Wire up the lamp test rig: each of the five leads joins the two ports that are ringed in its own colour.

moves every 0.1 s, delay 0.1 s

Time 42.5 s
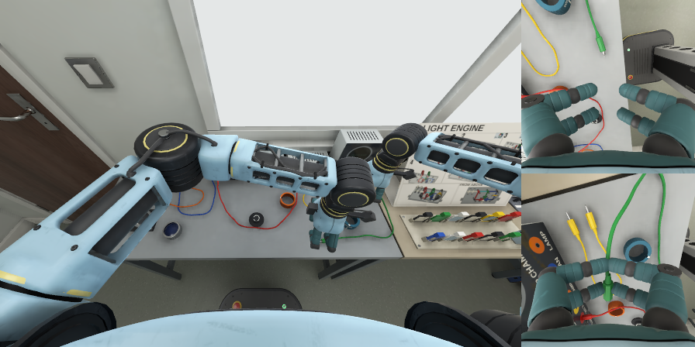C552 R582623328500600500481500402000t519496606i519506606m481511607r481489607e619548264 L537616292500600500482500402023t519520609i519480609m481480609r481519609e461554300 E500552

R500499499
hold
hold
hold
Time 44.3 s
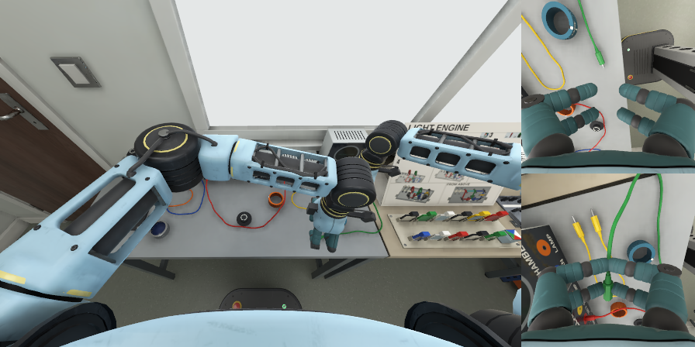C552 R570623329501600500481500402000t519496606i519506606m481511607r481489607e615546271 L537616292500600500482500402023t519520609i519480609m481480609r481519609e461554300 E500552

R481499500 B499485500
R482499499 B499486500
R485499499500500501500 B500489500
R487499500 B500490500
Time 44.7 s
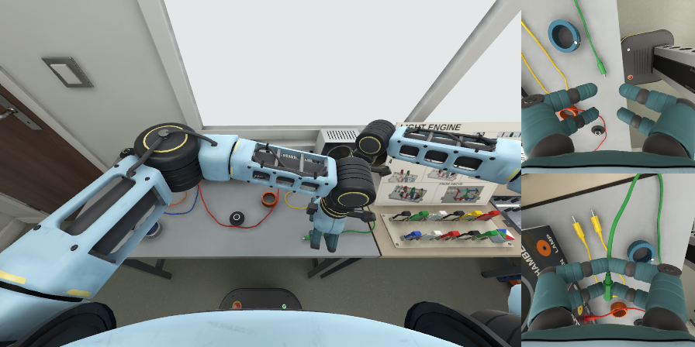C552 R565623329500600500481500402000t519496606i519506606m481511607r481489607e613545274 L537616292500600500482500402023t519520609i519480609m481480609r481519609e461554300 E500552

R489499500 B500492500
R492499500 B499495500
hold
hold
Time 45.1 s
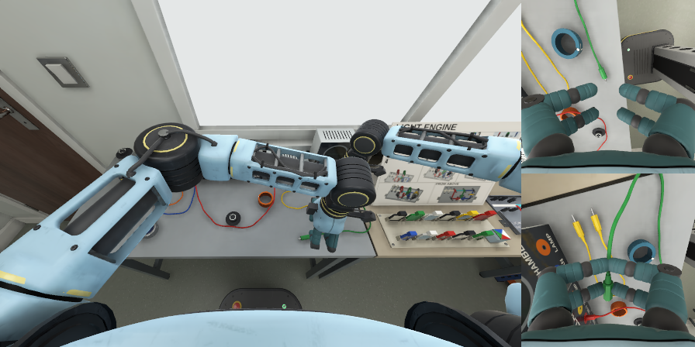C552 R562623329500600500481500402000t519496606i519506606m481511607r481489607e611545276 L537616292500600500482500402023t519520609i519480609m481480609r481519609e460554300 E500552

hold
hold
hold
hold
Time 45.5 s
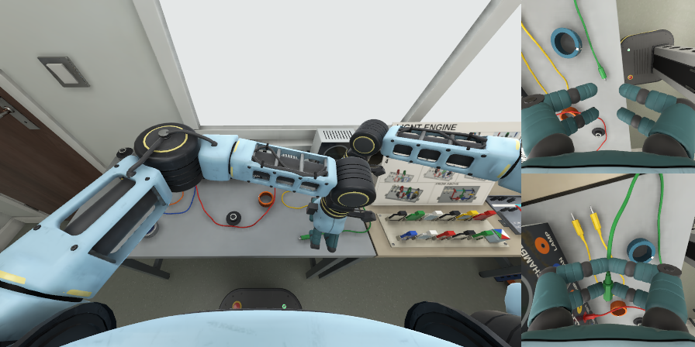C552 R562623329500600500481500402000t519496606i519506606m481511607r481489607e612545276 L537616292500600500482500402023t519520609i519480609m481480609r481519609e461554300 E500552

hold
hold
hold
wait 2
L502513502500494500500
